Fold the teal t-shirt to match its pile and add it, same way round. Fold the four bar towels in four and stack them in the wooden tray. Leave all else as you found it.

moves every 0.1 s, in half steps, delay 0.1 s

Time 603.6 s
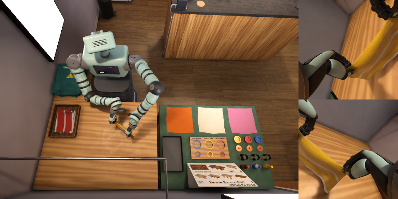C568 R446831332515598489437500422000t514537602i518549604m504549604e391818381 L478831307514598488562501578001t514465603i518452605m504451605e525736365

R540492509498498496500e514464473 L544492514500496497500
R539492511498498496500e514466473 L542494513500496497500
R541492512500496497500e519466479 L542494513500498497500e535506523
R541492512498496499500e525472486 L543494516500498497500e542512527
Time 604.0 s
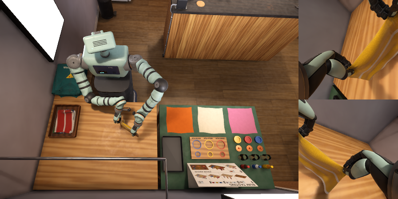C568 R457830333516598488439500421000t514537602i518549604m504549604e396809375 L490830309516598488560500580001t514465603i518452605m504451605e534735372

R542492513e527472490 L546494515497498498500e538510529
R542494513498498496500e527474492 L544494514497498498500e535510527
R541494512498496496500e526472494 L543494516500496497500e534510529
R540494513500496497500e528470495 L543496516500496497500e532510530
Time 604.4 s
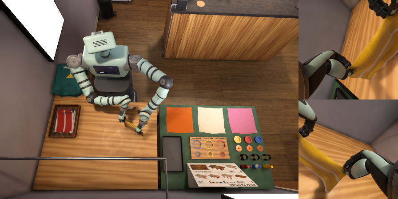C568 R466830335517598487440500420000t514537602i518549604m504549604e401805373 L499830312517598487559500581001t514465603i518452605m504451605e541737377

R541494515500498497500e531468495 L543496516e530510531
R541494515498498496500e531466495 L541496515498498499500e528510530
R532496513e524470497 L532496513e521508525
R522496511e518478498 L524496512500498497500e514506518
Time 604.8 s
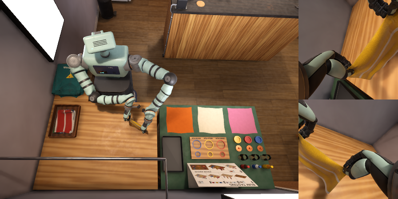C568 R475829337519597486442500418000t514537602i518549604m504549604e407798373 L509830315519597486558500582001t514465603i518452605m504451605e548739384

R508496506 L510496507
R500494503500498500500
L497496500
hold
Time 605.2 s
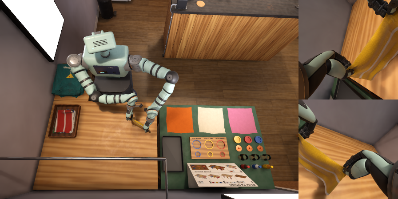C568 R479829338520597486443500418000t514537602i518549604m504549604e410795372 L512829316520597486557500582001t514465603i518452605m504451605e550740387

hold
R498498503
L498496503
L496494502
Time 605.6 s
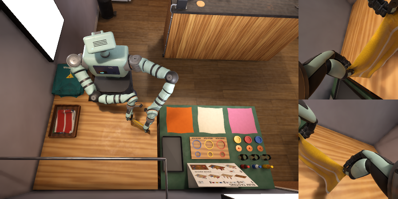C568 R479829339520597487443500418000t514537602i518549604m504549604e410795372 L512830316520597486557500582001t514465603i518452605m504451605e550740387

hold
L496496502
hold
hold
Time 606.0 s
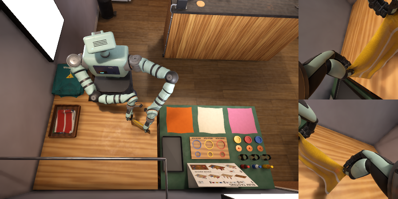C568 R479829338520597487443500418000t514537602i518549604m504549604e410795372 L512829316520597486557500582001t514465603i518452605m504451605e550739387

hold
hold
hold
hold
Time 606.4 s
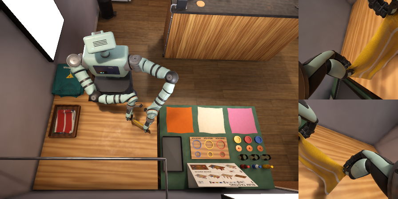C568 R479829338520597487443500418000t514537602i518549604m504549604e410795372 L512829316520597486557500582001t514465603i518452605m504451605e550740387

hold
hold
hold
hold
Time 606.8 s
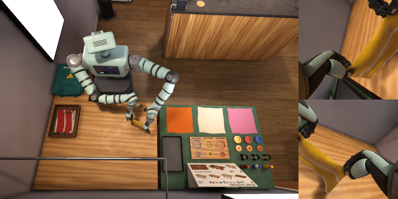C568 R479829338520597487443500418000t514537602i518549604m504549604e410795372 L512829316520597486557500582001t514465603i518452605m504451605e550739387

hold
hold
B500500499
B497499489
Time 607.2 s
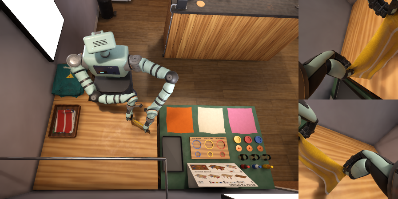C568 R479829338520597487443500418000t514537602i518549604m504549604e410795372 L512829316520597486557500582001t514465603i518452605m504451605e550739387

B492497472
B487495456
B484494446
B484494446
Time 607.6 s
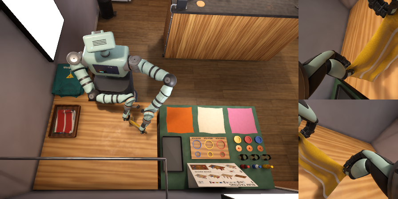C568 R470830338518597485437500423000t514537602i518549604m504549604e403796378 L501830313519597485563500578001t514465603i518452605m504451605e544739381

B487495455
B492497471
R502500497500500500500 B497499487
R502500497 B500500491
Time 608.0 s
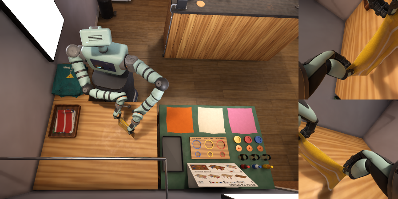C568 R453829341517597482427500432000t514537602i518549604m504549604e393795388 L481829311517597482573500568001t514465603i518452605m504451605e533740372

B500499483
B499499471
B499498460
B499498450
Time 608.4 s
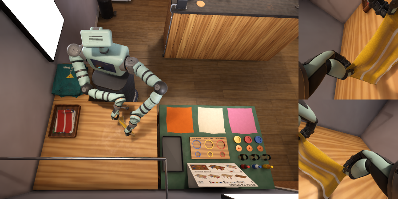C568 R448830338516597482423500436000t514537602i518549604m504549604e389796390 L474830308516597482577500564001t514465603i518452605m504451605e529740367

B499497442
B499497435
B498497429
B498497426
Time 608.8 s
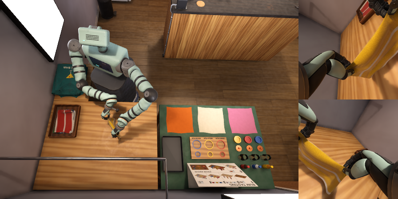C568 R427829338512597479413500450000t514537602i518549604m504549604e379796398 L447829304512597479587500550001t514465603i518452605m504451605e512739351

B498497424
B498497423
B498497424
Ri499492497 B499497428
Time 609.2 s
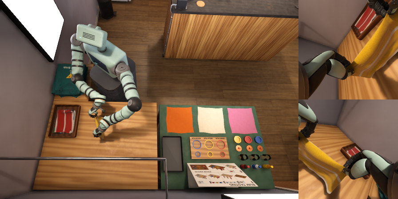C568 R400829343507597477404500472000t514537602i518549604m504549604e367796413 L412829304507597477596500529001t514465603i518452605m504451605e486739336

R500496503 B499497434
B499497440
B499498447
B499499457
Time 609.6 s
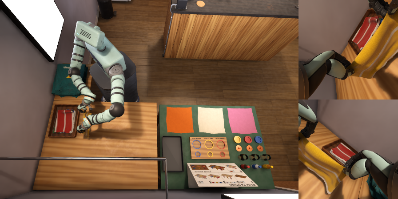C568 R375829353502597476400500494000t514537602i518548604m504549604e359796430 L378829313502597476600500506001t514465603i518452605m504451605e455739327

B499499468
B499499478
B500499489
hold
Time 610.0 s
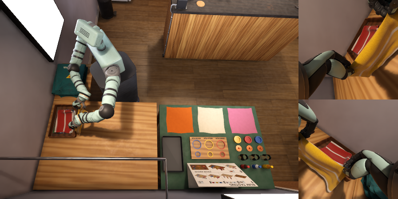C568 R367829359500597476400500503000t514537602i518548604m504549604e357796435 L366829319500597476600500497001t514465603i518452605m504451605e446739325

hold
hold
hold
hold
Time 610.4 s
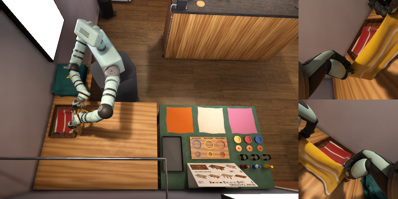C568 R366829359500597476400500503000t514537602i518548604m504549604e357796435 L365829319500597476600500497001t514465603i518452605m504451605e446740325

hold
hold
hold
hold
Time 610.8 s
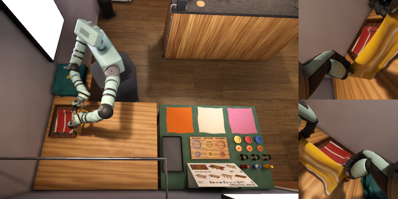C568 R366829359500597476400500503000t514537602i518548604m504549604e357796435 L365829319499597476600500497001t514465603i518452605m504451605e446740325

hold
hold
hold
hold
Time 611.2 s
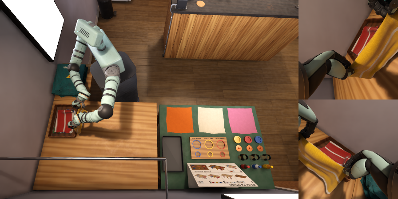C568 R366829359500597476400500503000t514537602i518548604m504549604e357796435 L365829319499597476600500497001t514465603i518452605m504451605e446740325

hold
hold
hold
R499504502500498500500 L500504500500498500500
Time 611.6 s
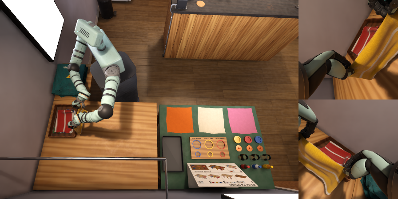C568 R366829359500597476400500503000t514537602i518548604m504549604e357796435 L365829319499597476600500497001t514465603i518452605m504451605e446740325

R496512499e491488499 L498512499
R490518500499496502500e482480497 L496518499500496500500
R484522501499494502500e478480499 L491522499
R479522502e477480501 L484522501499496502500
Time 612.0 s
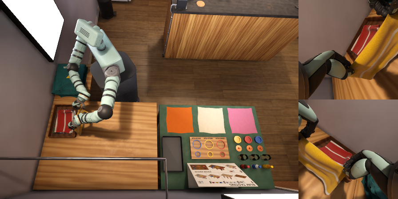C568 R365832358499597476400500501000t514537602i518548604m504549604e355794435 L365832318500597476600500499001t514465603i518452605m504451605e444742325

R475518504e480478501 L478520504
R472514505e480476501 L473516503
R469510505e480476501 L469510505
R471506506e479476502 L468508507
